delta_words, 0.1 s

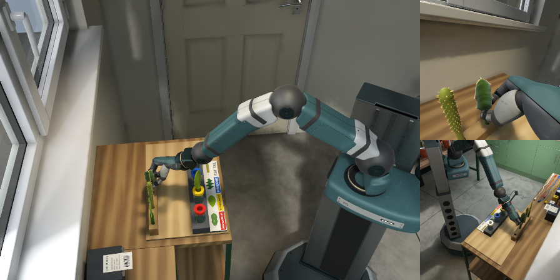R -207 1250 979, -48 77 -41, -65 0 76, 0, tips 15 35 124, 16 58 126, 7 44 72. Base. Camera 1358, 0 72 69, 100 0 0

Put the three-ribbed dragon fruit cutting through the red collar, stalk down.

R up 19 near 1 tipaway 0 close 1t501507498i501492497m500500497 B500500500
